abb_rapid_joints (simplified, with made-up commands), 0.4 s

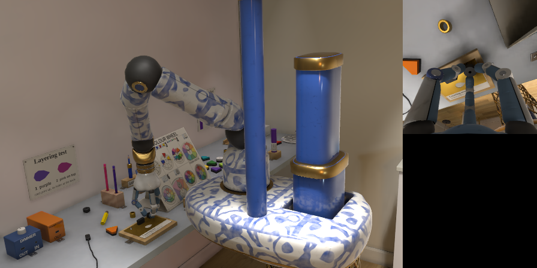R joints -62 52 -54 130 75 41 100, 389 92 39, 0 0 -100, -85 -53 0, 21, tips 0 -18 147, 16 9 147, -16 9 146. Torso joints 468. Base. Camera -543 996 644, 59 -77 -26, -80 -59 -6
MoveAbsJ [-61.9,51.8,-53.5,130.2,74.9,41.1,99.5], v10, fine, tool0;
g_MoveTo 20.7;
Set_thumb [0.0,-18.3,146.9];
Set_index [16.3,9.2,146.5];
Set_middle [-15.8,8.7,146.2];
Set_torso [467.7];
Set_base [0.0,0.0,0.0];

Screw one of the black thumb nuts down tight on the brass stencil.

MoveAbsJ [-62.2,51.2,-53.9,130.3,74.1,41.1,99.1], v10, fine, tool0;
g_MoveTo 22.7;
Set_thumb [0.0,-19.4,147.0];
Set_index [17.9,10.4,146.9];
Set_middle [-16.8,9.9,146.4];
Set_base [0.0,-0.1,0.0];
